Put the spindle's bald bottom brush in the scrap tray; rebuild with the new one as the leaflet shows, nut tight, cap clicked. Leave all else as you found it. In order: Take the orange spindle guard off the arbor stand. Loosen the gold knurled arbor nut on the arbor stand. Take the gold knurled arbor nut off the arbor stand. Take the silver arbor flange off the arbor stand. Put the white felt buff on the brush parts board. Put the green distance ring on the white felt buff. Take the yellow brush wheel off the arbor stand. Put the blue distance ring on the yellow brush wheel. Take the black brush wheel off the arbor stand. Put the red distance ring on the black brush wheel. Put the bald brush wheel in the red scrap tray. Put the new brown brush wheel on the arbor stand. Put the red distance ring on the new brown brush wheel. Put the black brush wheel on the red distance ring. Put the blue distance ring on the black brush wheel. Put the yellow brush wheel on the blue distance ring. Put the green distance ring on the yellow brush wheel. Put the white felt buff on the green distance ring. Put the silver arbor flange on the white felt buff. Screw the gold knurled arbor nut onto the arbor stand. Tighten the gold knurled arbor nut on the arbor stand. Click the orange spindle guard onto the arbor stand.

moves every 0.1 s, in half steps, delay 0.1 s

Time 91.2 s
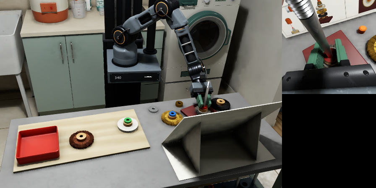C534 R582684503514542411401500484028e534595575

R500420500
R500398500
R502388499
R500384500
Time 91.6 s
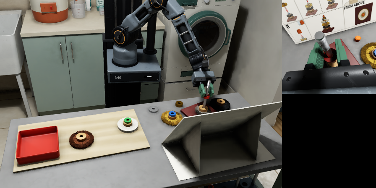C534 R582666503515542411401501484028e527587580

R500396500
R501416497
R519442513500498500500
R552466540500494500500
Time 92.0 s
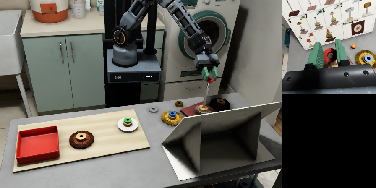C534 R583646503515542411401501484028e518578586

R574496558498490501500
R575526560498486501500
R564554552500484500500
R550574540500486500500
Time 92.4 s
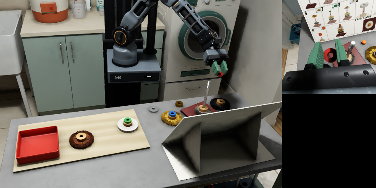C534 R597647515522542412403500476028e522579590

R541588531500488500500
R535594528502488499500
R533596527502488499500
R530594526500488500500
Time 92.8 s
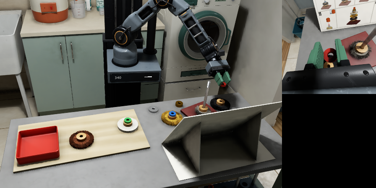C534 R606666522529542414405500468028e532587589

R524594522500490500500
R516592515
R505576506500496500500
R501548502
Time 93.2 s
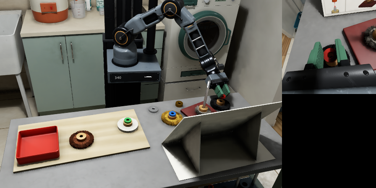C534 R611685526534542416407500462028e542598587

R498522501
hold
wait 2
R499500498500500500531
hold
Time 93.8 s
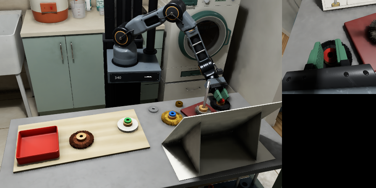C534 R610690526535542416408500461028e545602586

hold
hold
hold
hold
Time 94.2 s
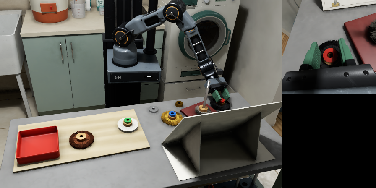C534 R610690526535542416408500461046e545602586

hold
hold
R496484502500502500500
R492456502500504500500
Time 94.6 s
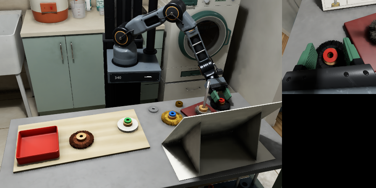C534 R610690526535542416408500461059e545602586

R469442506500512500500
R436452510500526500500
R411470500500530500500
R402484475500524500500
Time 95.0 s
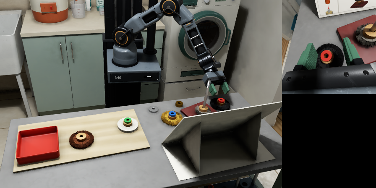C534 R603680527527542413404500471059e540594588

R405496450500516500500
R419504432500510500500
R447514425500506500500
R479522423500504500500
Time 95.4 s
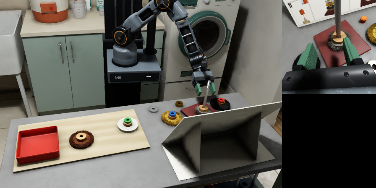C534 R584679518516542411401500483059e533589584

R500532434
R505538455
R502532477
R501516493
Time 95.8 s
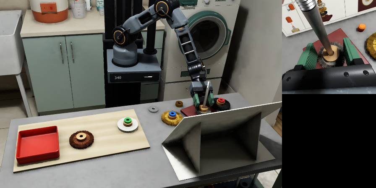C534 R583686504514542410401500485059e535597575

hold
hold
R500500500
R500500500500500500460
R500500500500500500460
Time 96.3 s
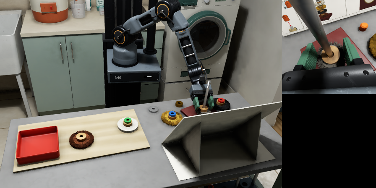C534 R583687503514542410401500485059e535597574

R500500500500500500460
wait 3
R500500500500500500460
R500500500500500500460
R500500500500500500461
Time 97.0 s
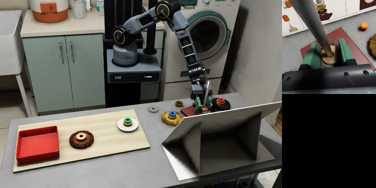C534 R583687503514542410401500485039e535597574

hold
R500486500
R500460500
R500430500
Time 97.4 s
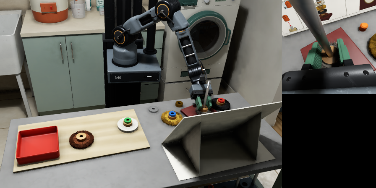C534 R583686503514542410401500485036e535597575

R500410500
R499402498
R499398498
R500398500
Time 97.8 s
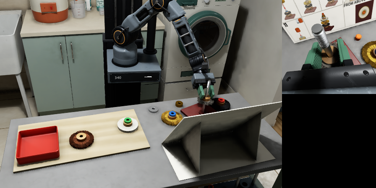C534 R583669503514542410401500485036e527587580

R500398500
R500406500
R499420498
R475442490503508501500
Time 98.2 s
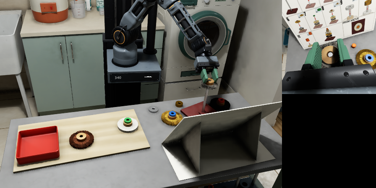C534 R582648503514542410401500485036e518578586

R433464474507522501500
R399480464507530501500
R388490460507530501500
R386498461506526499500
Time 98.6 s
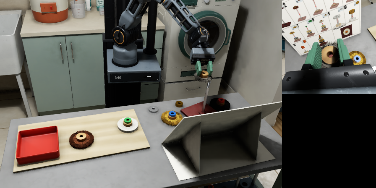C534 R570639499502546411400500497036e511575588

R388506460506522499500
R389512462506518499500
R392518463504516500500
R393522462504514500500
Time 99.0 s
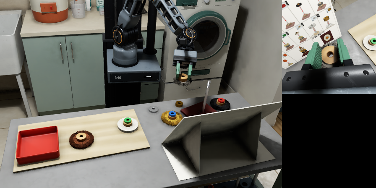C534 R546640490488550414401500514036e504572587

R393524462504512500500
R392522463502512499500
R392522463502512499500
R392522463504512498500
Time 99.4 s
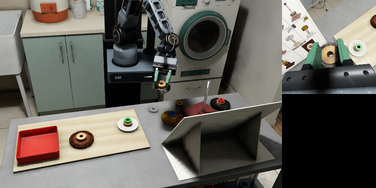C534 R524645482481552417403500523036e498572584

R393522462504512500500
R394520464502512499500
R394520464502512499500
R393522462504512498500
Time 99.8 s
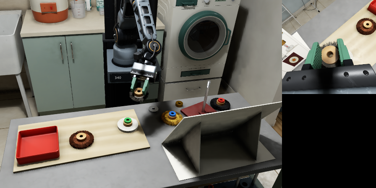C534 R501649473474554420405500531036e493573578

R393522462504512498500
R393522462502512499500
R394522464503512501500
R393522462502512499500
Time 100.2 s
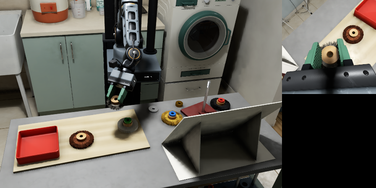C534 R478654465468557424408501539036e487577571

R393522462504512498500
R393522462504512498500
R394520464502512499500
R393520462502512499500
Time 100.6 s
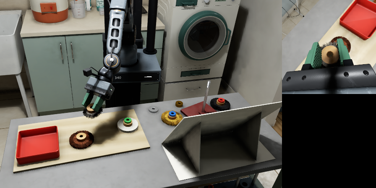C534 R455659456462559429412500547036e480583561

R393522462502512499500
R395522461502512499500
R395520461502512499500
R395520461502510499500
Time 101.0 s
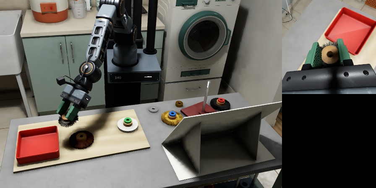C534 R433664448456561433416500555036e471592553

R395524461504510498500
R410530465502510499500
R434542474502508499500
R462538485
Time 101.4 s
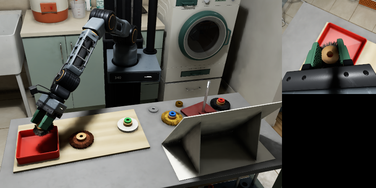C534 R411669440452563438421500561036e461606545

R485518492500502500500
R499502498
hold
R502500499
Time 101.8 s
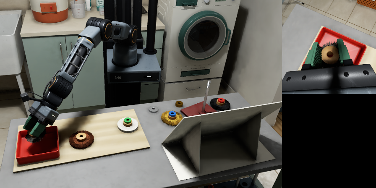C534 R406674438451563440422500563036e458613542

R498510496
R497532495
R498546492
R499550494
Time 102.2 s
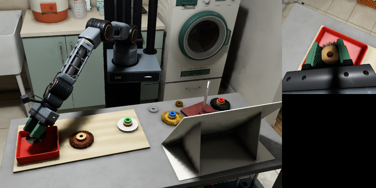C534 R405677438451563440422500563036e458615541

R500542496
R499538498
R500526500
hold
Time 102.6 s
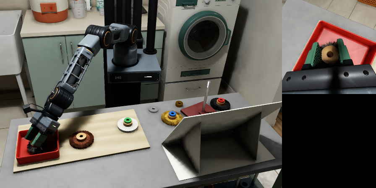C534 R405687436451563440422500563036e457622539

hold
R500500500
hold
R500500500500500500524
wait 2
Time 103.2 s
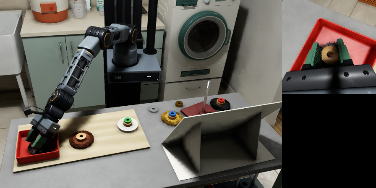C534 R405688437451563440422500563036e457623539

hold
hold
hold
hold
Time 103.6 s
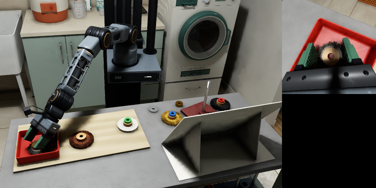C534 R405688437451563440422500563060e457623539

hold
R500486500
R500460500
R505434502498500501500
R514418507498502501500
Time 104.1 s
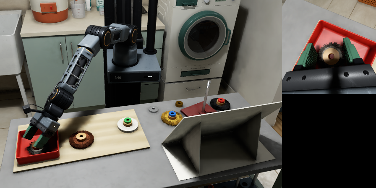C534 R405683437451563440422500563060e458618540

R533432513497504504500
R557466522494506505500
R577498528491508509500
R586506532489508510500
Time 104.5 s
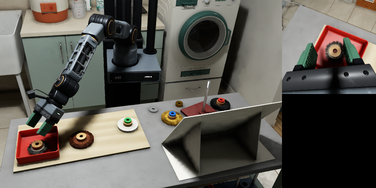C534 R412672440448560439424500565060e462608543

R590508535489508510500
R590510537489510510500
R590512535490510511500
R590518535492510511500
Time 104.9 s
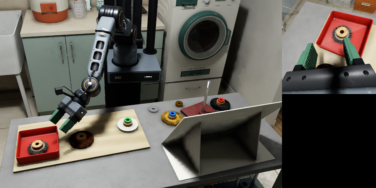C534 R433674448439550438429500570060e475599546

R579528531493508508500
R555542523494506507500
R530546512
R512532506499502503500
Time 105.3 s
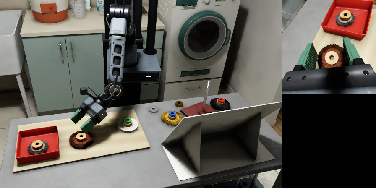C534 R447679454434543439432500573060e482599545

hold
hold
hold
R491514491
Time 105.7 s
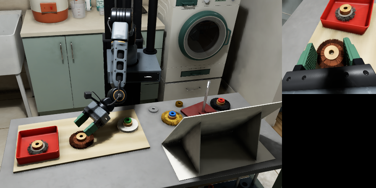C534 R448683454433542439433500574060e483602543

R484530485
R485538487
R490532494
R497518499
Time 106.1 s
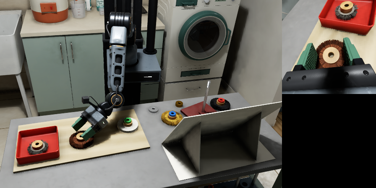C534 R446688452433542439433500574060e481606541

R500508500
hold
R500500500
R500500500499500498460
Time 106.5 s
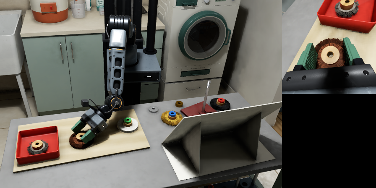C534 R446690452433542439433500574060e481608540

R500500500499500498460
R500500500500500500460
hold
hold
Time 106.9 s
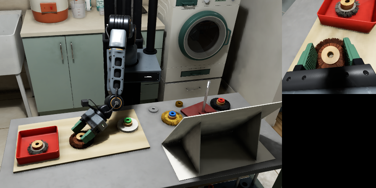C534 R446690452433542439433500574055e481608540

R500498500500500500460
R500500500500500500460
R500500500
R500494500
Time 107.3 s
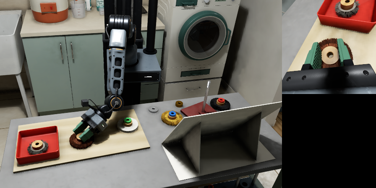C534 R446690452433542439433500574036e481608540

R503470501
R513442505500498500500
R543434515500490500500
R573440523500484500500
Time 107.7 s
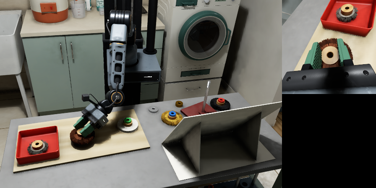C534 R448682453434542438432500573036e482604542

R590450531500480500500
R598456533500480500500
R600462534500478500500
R600464534500478500500
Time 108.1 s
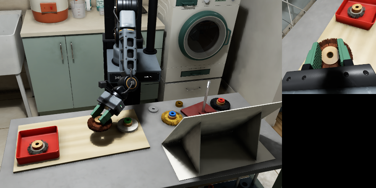C534 R467672460444542429422500562036e488592552

R600464534500478500500
R600462534500478500500
R600462534500478500500
R600462534500478500500
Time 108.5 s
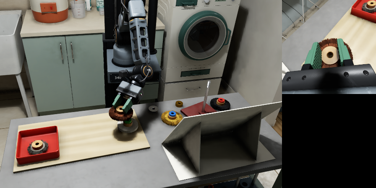C534 R488664468456542421413500549036e495583562

R600462534500478500500
R602462534500478500500
R603464535500478500500
R603462535500478500500
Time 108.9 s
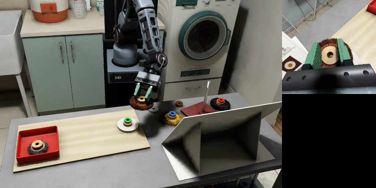C534 R510656475469542415406500534036e499578572

R600462534500478500500
R603462535500478500500
R603464535500478500500
R603464535500478500500
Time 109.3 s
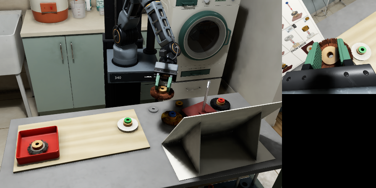C534 R531648483483542411402500519036e502574580

R601466536502478499500
R601466536500478500500
R604474537500478500500
R607484538500478500500
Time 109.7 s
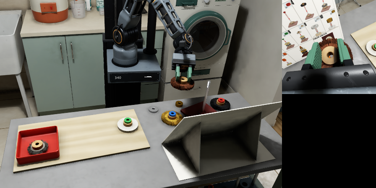C534 R555641493499542409400500501036e506573587

R607496538500480500500
R603502540500482500500
R591506534499484498500
R573506528499486498500
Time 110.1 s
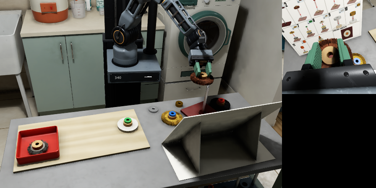C534 R575641500509542410401500490036e512575588

R541504516
hold
R500500500
R499500498
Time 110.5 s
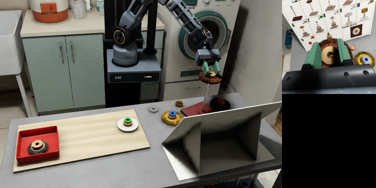C534 R582641503514542410401500485036e516577588

hold
R500506500
R499514498
R499520498
R500524500
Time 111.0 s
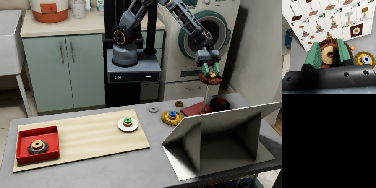C534 R582643503514542410401500485036e516577587

R500548500
R501578497
R500592500
R500592500
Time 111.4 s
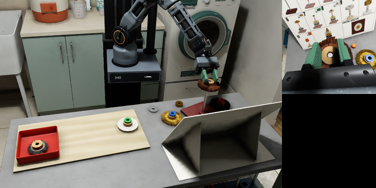C534 R582653503514542410401500485036e520580584

R500592500
R500592500
R497590499
R498584501
